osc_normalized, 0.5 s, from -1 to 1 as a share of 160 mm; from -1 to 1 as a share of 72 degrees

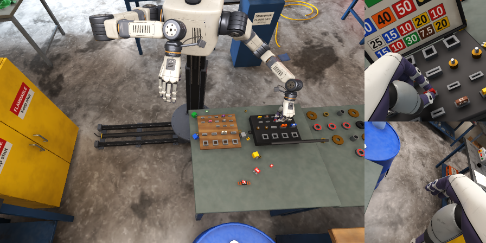R 520 17 1380, 0 0 -100, 100 0 0, 96, tips 15 -12 123, 21 106 124, 4 106 125, -13 107 122, -28 104 102. L 299 571 951, 11 -24 -96, -96 -28 -4, 0, tips 17 -40 124, 18 -55 125, 7 -45 63, -10 -43 55, -22 -42 50. Base. Camera 1024 182 2019, -48 -14 -86, -22 98 -4

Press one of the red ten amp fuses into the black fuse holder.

[0.000, 0.000, 0.000, 0.000, 0.000, 0.000, -1.00, 0.000, 0.000, 0.000, 0.000, 0.000, 0.000, 0.000, 0.000, 0.000, 0.000, 0.000, 0.000, 0.000, 0.000, 0.000, 0.018, -0.016, 0.073, 0.001, -0.002, 0.001, 1.00, 0.010, 0.025, 0.013, -0.004, -0.015, 0.008, 0.000, 0.000, 0.000, 0.000, 0.000, 0.000, 0.000, 0.000, 0.000, 0.000, 0.000, 0.000]
